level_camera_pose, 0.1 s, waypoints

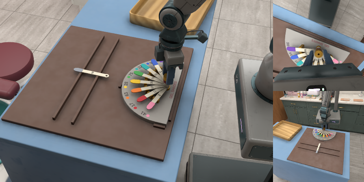R 109 696 748, 0 100 0, 19 0 -98, 34. Camera 1657, 1 71 70, 100 -2 0
R527674437500600500519500402034

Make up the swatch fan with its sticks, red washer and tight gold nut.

R527674437501600500567499426035
